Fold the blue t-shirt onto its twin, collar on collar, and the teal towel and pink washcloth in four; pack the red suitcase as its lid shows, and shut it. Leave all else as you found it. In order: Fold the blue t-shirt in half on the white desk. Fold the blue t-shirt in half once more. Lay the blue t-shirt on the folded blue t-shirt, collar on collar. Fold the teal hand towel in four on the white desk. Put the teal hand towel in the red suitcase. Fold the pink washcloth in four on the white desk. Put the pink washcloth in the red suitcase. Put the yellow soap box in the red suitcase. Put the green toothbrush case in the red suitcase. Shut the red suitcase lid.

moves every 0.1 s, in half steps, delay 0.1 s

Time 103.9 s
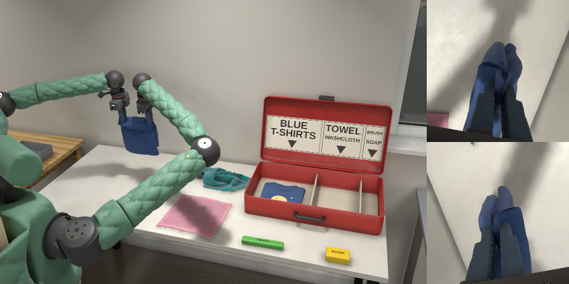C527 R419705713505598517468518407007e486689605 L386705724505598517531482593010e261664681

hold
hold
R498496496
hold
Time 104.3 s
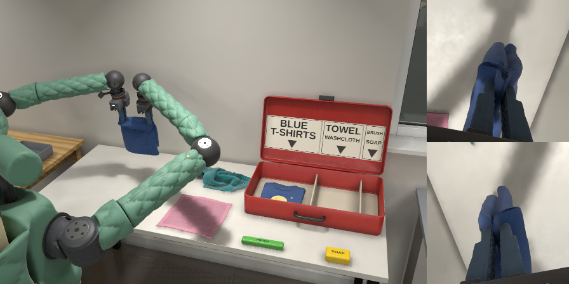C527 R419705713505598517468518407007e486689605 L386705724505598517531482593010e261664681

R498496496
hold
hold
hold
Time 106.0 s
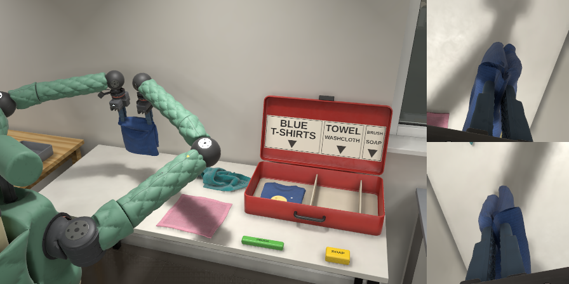C527 R420705712506598517468518407007e487689605 L386705724505598517531482593010e262664681

B500488500
B500482501
R502496497500498500500 B500477500
B500471500
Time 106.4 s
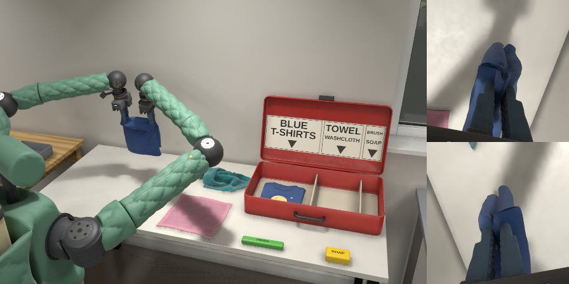C527 R424705711506598517468518407007e493689603 L390705722505598517531482593010e268664678

B500466500
B501461500
B501457500
B500452500
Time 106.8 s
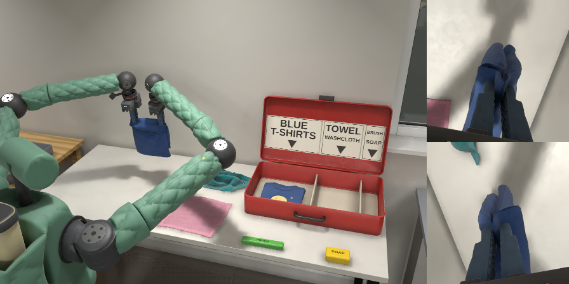C527 R438705706506598517469518407007e507689598 L404705718505598517531482593010e283664674

B500448500
R501496496 B500444500
B501440500
B501438500
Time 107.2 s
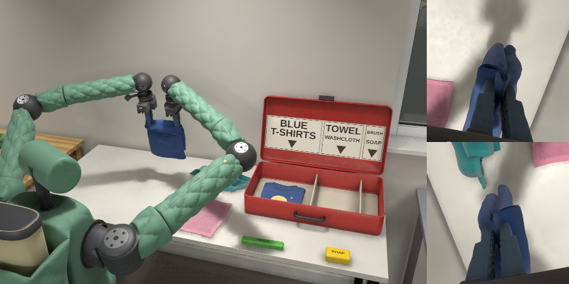C527 R459705699506598517469518407007e529689591 L425705711505598517531482593010e304664666

B501436500
B500435500
B500431500
B501430501
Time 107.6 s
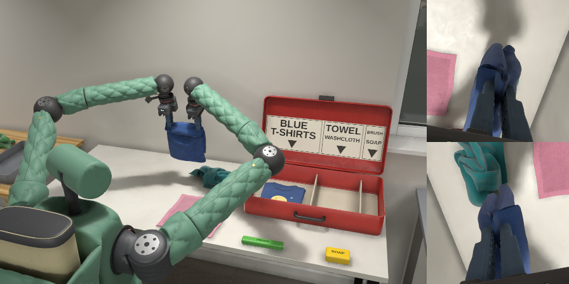C527 R484705691506598517469518407007e555689583 L450705703505598517531482593010e330664658

B501431500
B500431500
B500431500
L494496498 B501431500
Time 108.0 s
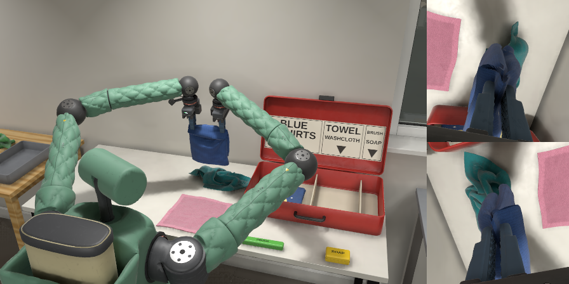C527 R512705682505598517469518407007e582689574 L478705694505598517531482593010e357664649

B501433500
B500435500
B500435501
B501440500
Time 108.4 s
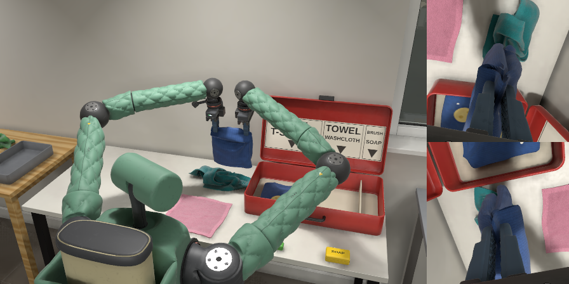C527 R538705674505598517469518407007e608689566 L504705685505598517531482593010e383664640

B501442500
B500444500
B500448500
B500453500
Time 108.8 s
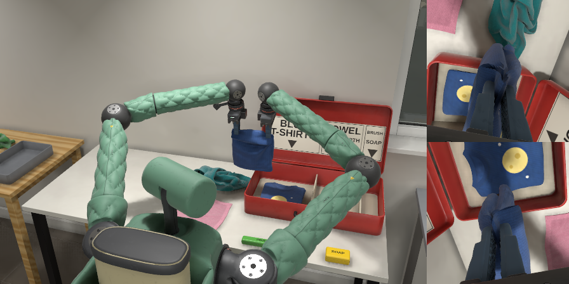C527 R561705666505598517469518407007e630689558 L527705678505598517531482593010e405664633

B501458500
B500462500
B500467500
B500473500
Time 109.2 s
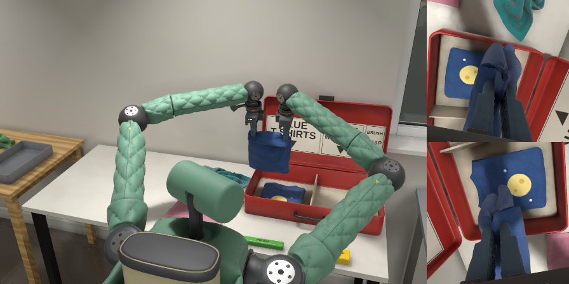C527 R577705661505598517469518407007e645689554 L543705672505598517531482593010e420665628

B501477500
B500483501
B500488501
hold
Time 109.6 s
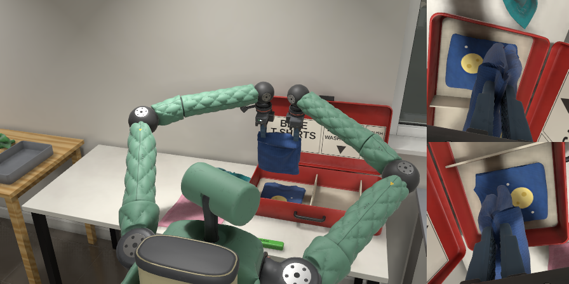C527 R585705658505598517469518407007e652689552 L551705670505598517531482593010e427664626

hold
hold
hold
hold
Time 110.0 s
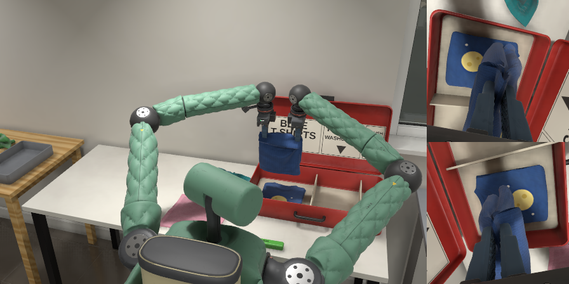C527 R585705658506598517469518407007e653689551 L551705670505598517531482593010e427664626

hold
hold
hold
hold
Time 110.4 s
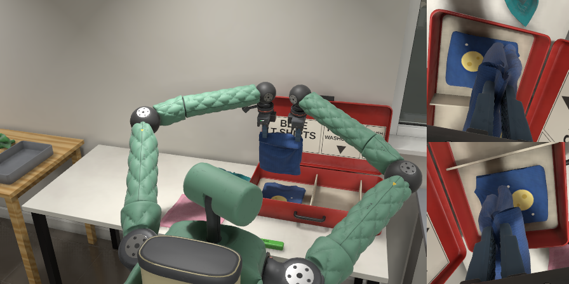C527 R586705658505598517469518407007e653689551 L552705669505598517531482593010e428664626

hold
hold
hold
R501498508 L501498508
R506500519503500500500 L506500519503500500500
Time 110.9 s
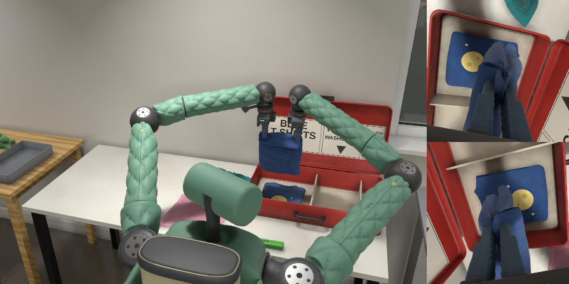C527 R586705658505598517469518407007e652689552 L552705670505598517531482593010e428665626

R512502531504500498500 L510502533504500498500
R517502540507500498500 L516504542507500498500
R518502546507500498500 L519504544507498498500e537518510
R518502546507500498500 L519504544507500498500e538516509
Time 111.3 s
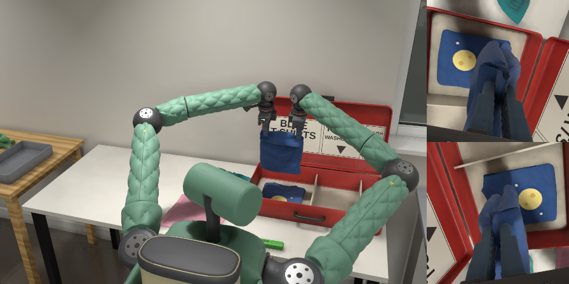C527 R589706666506598520469521407007e651690554 L555706677506598520531479593010e432666627

R516504545507500498500 L516504545508500496500e537518510
R515506544508500496500 L516506545e537522510
R515510544507500498500 L518510543507500498500
R516516542507500498500 L516516542507500498500
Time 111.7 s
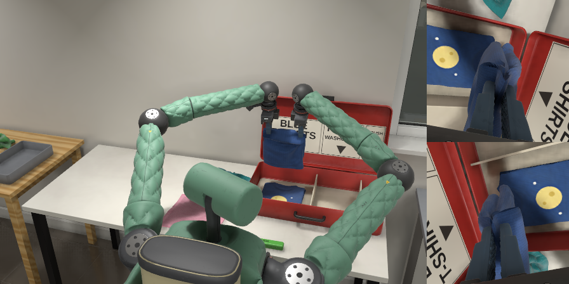C527 R593708675508597524469525408007e648691557 L559708687507597524531475592010e438668628

R516524539 L514524538505500496500
R512530534504498498500e484520525 L512530534504498498500
R510534530e486522522 L510534530504498498500
R509534524504500498500e488522519 L509536524
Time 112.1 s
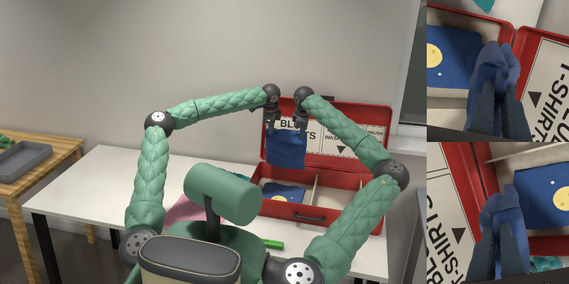C527 R596714684509596527470528409007e646694560 L562714695508596527530472591010e441672630

R509538524 L508538523
R509538524 L508538523503500500500
R508542523503500500500 L509540524504500498500e529534512
R508538523 L508540523e529532512
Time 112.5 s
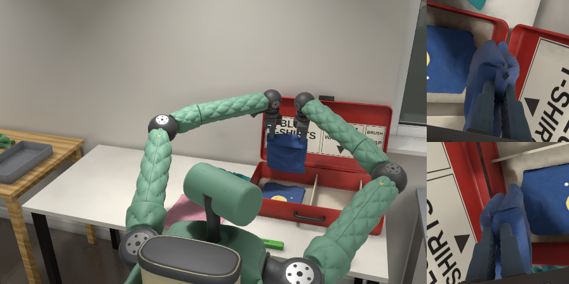C527 R598722689509596528470529409007e646698562 L564722700509596528530470591010e444677632

R507532518 L507530518e530530510
R503520512501500498500 L503520512
R499508504 L499510504
hold
